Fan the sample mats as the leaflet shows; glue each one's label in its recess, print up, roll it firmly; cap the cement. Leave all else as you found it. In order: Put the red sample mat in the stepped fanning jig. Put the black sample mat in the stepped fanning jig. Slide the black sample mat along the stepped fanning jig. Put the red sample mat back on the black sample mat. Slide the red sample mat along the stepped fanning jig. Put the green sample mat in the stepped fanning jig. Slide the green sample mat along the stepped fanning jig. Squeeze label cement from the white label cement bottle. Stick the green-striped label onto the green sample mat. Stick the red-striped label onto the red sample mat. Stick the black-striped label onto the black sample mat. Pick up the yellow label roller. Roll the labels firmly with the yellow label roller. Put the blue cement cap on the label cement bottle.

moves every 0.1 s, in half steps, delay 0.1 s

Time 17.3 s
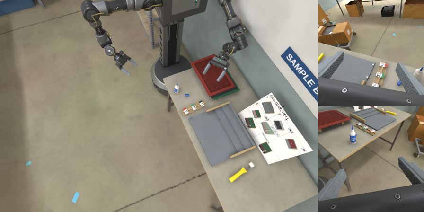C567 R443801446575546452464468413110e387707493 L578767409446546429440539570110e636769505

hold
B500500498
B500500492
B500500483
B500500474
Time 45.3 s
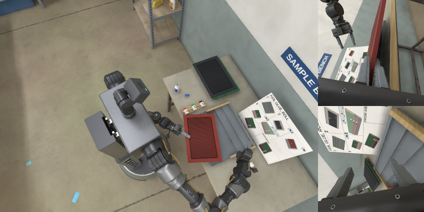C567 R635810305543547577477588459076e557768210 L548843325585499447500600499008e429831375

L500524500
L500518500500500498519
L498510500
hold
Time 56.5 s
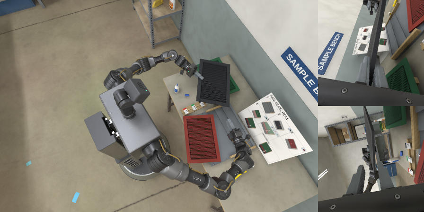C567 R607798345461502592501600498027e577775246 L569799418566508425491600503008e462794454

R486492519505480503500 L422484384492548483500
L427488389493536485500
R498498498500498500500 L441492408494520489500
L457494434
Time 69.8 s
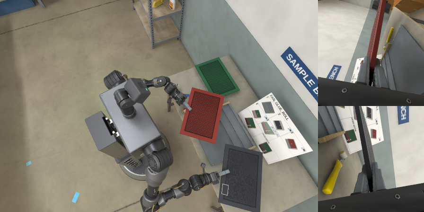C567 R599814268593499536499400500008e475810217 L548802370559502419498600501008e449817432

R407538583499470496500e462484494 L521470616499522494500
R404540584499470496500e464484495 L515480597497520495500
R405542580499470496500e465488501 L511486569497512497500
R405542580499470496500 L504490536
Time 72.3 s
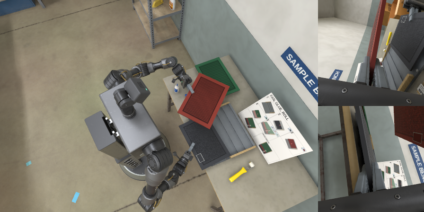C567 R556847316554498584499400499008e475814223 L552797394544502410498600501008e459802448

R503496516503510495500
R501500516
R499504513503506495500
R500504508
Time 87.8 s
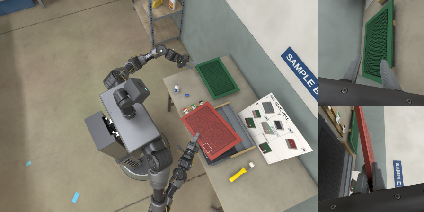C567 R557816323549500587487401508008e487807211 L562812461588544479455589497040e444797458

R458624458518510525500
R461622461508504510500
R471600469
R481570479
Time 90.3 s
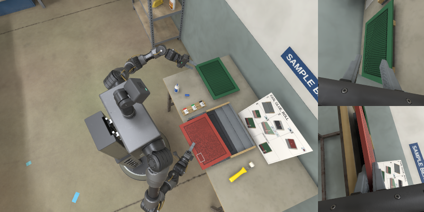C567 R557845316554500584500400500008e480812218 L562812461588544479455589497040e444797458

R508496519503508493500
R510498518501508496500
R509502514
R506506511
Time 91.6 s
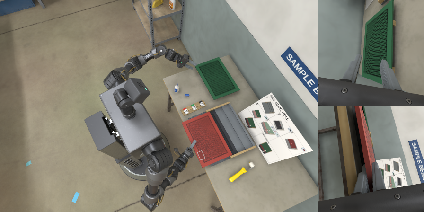C567 R559847320559498581498400499008e479816224 L562812461588544479455589497040e444797458

R498502500501500504509
hold
hold
hold
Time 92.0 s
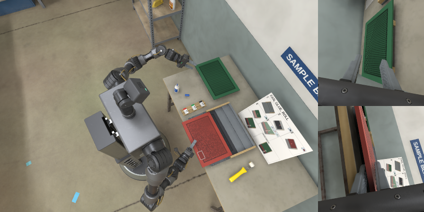C567 R559847320559500581500400499017e479816224 L562812461588544479455589497040e444797458

hold
R494502493
R486502481
R474502465
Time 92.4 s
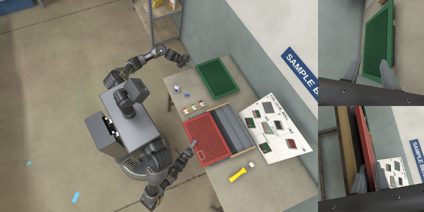C567 R558847319559499581500400499017e478815223 L562812461588544479455589497040e444797458

R465500452
R462496449498502500540
R461488453497504503540
R466474475491508506540
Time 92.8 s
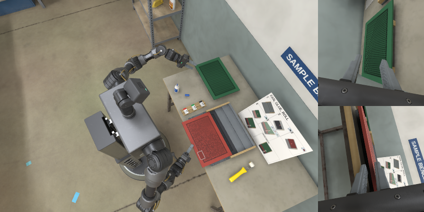C567 R552847311559500581500400500017e474811218 L562812460588544479455589497040e444797458

R476454503486512511540
R485444524483514514540
R489446527485512514529
R494464520488510509500
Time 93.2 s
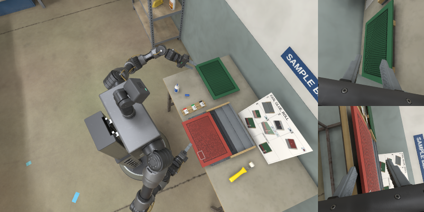C567 R548839312565512575508401509068e465805215 L562812461588544479455589497040e444797458

R498482509
hold
hold
hold
hold
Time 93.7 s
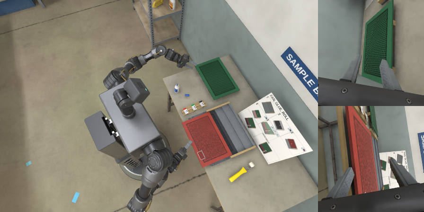C567 R547835313567517573511401513076e461805217 L562812461588544479455589497040e444797458

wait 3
R511500504
R522500508500498502500
R531502512
R534502513
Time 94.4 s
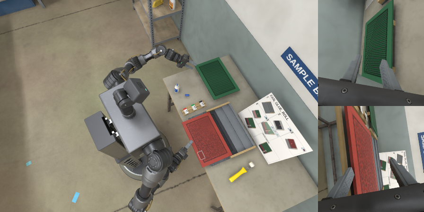C567 R549835314566517573511401513076e463806217 L562812461588544479455589497040e444797458

R538500516
R545498517
R556498521
R558500520
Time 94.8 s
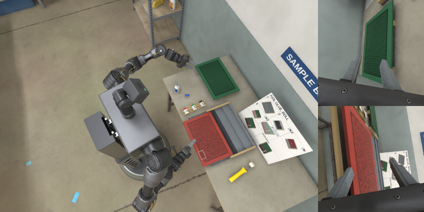C567 R555836316566518573513402513076e469810219 L561812460588543479455589497040e444797458

R558500520
R560498524
R560498522
R558500522
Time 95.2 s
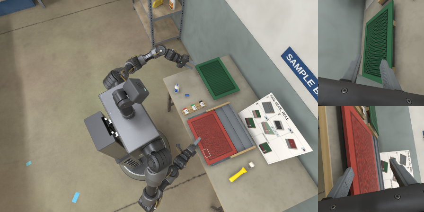C567 R564836320565519573514402514076e480815222 L561812460588543479455589497040e444797458

R554500521
R547500519
R542498515
R538498514
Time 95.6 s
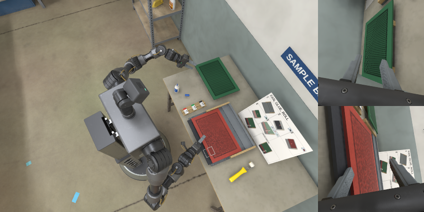C567 R572836323565519573513402513076e485818225 L561812460588544479455589497040e444797458

R538500514
R531500512
R524500509
hold
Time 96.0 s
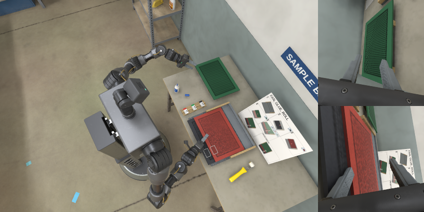C567 R577836325565519573513402513076e490820227 L561812460588544479455589497040e444797458

hold
hold
R491488498
R479474496499500496500
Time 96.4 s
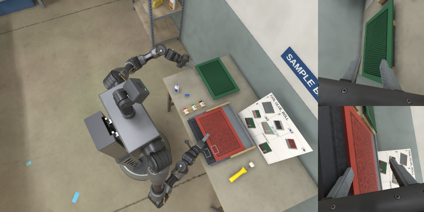C567 R578836326565519573513402513076e491820227 L561812460588544479455589497040e444797458

R478452519491498488500
R485442546479492478500
R499444570459486460500
R509456578441478443500
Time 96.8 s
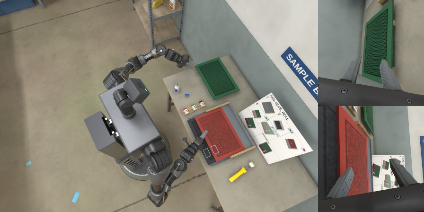C567 R574827331565519574503403523076e489820229 L561812461588544479455589497040e444797458

R512470583430474431500
R513476587427470428500
R512484594427468426500e564524580
R517488597429468427500
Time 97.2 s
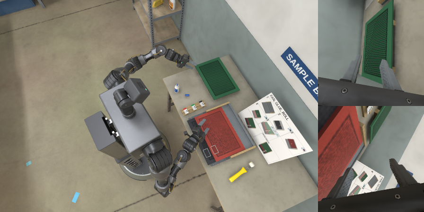C567 R577820349561525575451438561076e502827245 L562812460588544479455589497040e444797458

R518496601429466427500
R518500604429464425500
R518506604431462425500
R519510606431462425500
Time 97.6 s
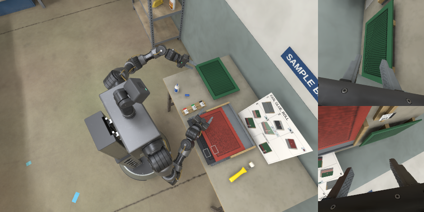C567 R581820369558531576420502560076e514829263 L562812461588544479455589497040e444797458

R518514604433460426500
R518518603433458426500 L502502500500500500487
R520524600435456426500 L509514494499500494500
R519528596437456426500 L520528488496500489500
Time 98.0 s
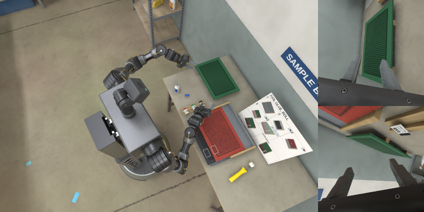C567 R584824390554537576425562523076e530825278 L562813460588543479456590496030e444798457

R518532592437454426500 L533548481494500483500
R519534588440454429500 L542558477494500481500
R520542586450460439500 L549566473494500481500
R520548582462470455500 L552560475494500481500
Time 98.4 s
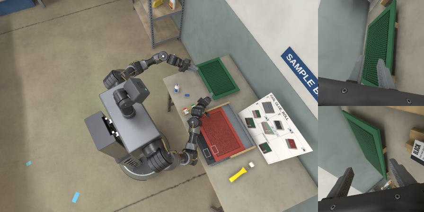C567 R588829406550542576458588479076e542819287 L568822457592533478465593493027e446803452

R515546568478482474500 L546546478494500483500
R509534551 L535532484497498488500
R504520526498498498500 L521514491499498494500
R500508508
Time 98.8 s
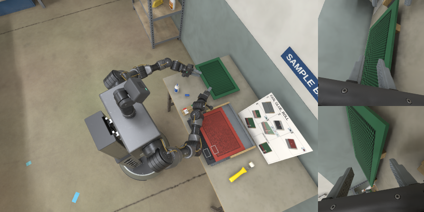C567 R591838419549544575476590463076e547812301 L577831453595523477475596490027e455808443

R500500500500500500500
R498500498 L500500498500500500500
hold
R506506501
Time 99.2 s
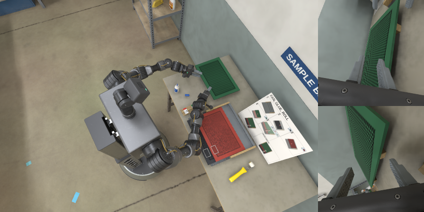C567 R591837419549544575476590463076e547812301 L577831453595522477475596490027e455808443

R518512506
R526516509
R527516511
R524512509
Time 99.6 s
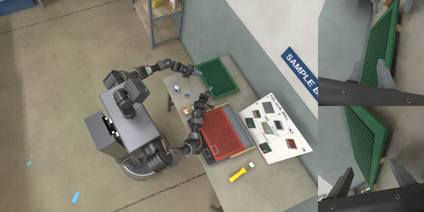C567 R594840420549544575476590463076e548811303 L577831453595522477475596490027e455808443

R522506509
R522502508
R520502506
R515494505
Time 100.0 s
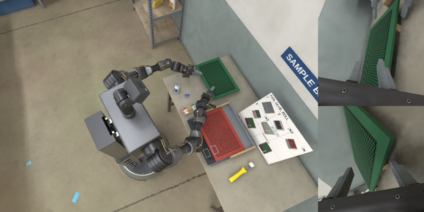C567 R599841422549544575476590463076e549809306 L577831453595522477475596490027e455808443

R509480504
R507460503
R504444501
R509436502
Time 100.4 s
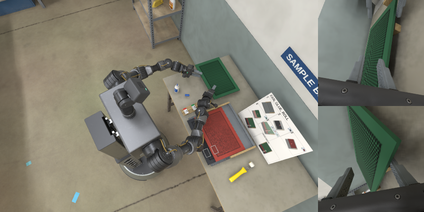C567 R600837422549544575476590463076e550807307 L578831453595522477475596490027e455808443

R509442504
R507456505 L498500500
R503476503
hold
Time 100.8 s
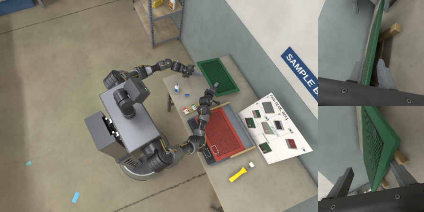C567 R602828423549544575476590463076e553805307 L577831453595522477475596490027e455808443

hold
hold
L515506495502500498500
L533512491
L546514486
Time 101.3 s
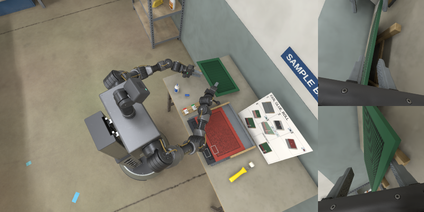C567 R602827423549544575476590463076e553805307 L579831452595522477476597490027e455808443

L548512488
L550510487
L548510488
L545510490
